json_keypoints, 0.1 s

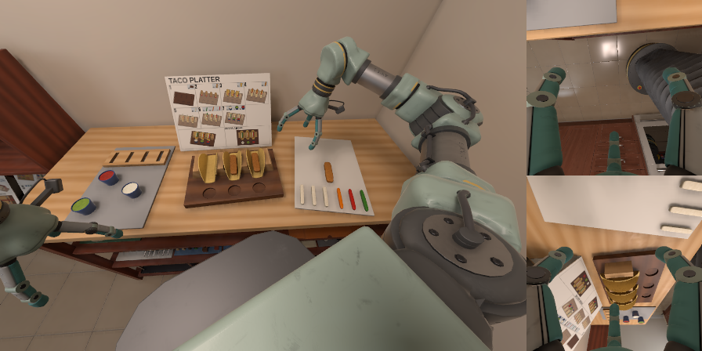R 484 -401 168, 13 23 -96, -53 84 12, 128, tips 0 -72 147, 63 36 147, -62 36 146. L 381 260 169, 0 0 -100, 0 -100 0, 142, tips 0 82 147, 71 -41 147, -71 -41 147. Base. Head -29 50. Camera 93 -38 554, 56 -31 -77, -48 -88 0
{"right": {"points": [467.9, -427.9, 283.9, 523.5, -462.6, 158.9, 444.3, -338.5, 177.3], "thumb": [0.0, -72.1, 146.5], "index": [62.7, 35.9, 147.0], "middle": [-62.4, 36.4, 146.4]}, "left": {"points": [380.9, 259.8, 288.5, 380.9, 178.7, 168.6, 380.5, 340.8, 168.5], "thumb": [0.0, 82.0, 146.6], "index": [71.1, -41.0, 146.5], "middle": [-71.1, -41.0, 146.5]}, "base": [0.0, 0.0, 0.000], "head": [-0.502, 0.878]}

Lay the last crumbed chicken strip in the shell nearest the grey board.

{"right": {"points": [417.0, -466.3, 263.4, 470.5, -503.5, 138.5, 398.1, -375.9, 156.9], "thumb": [0.0, -72.5, 146.5], "index": [62.8, 35.8, 147.0], "middle": [-62.4, 36.6, 146.4]}, "left": {"points": [380.7, 259.7, 288.6, 380.7, 178.6, 168.7, 380.4, 340.7, 168.6]}, "base": [-0.1, -0.1, 0.000]}
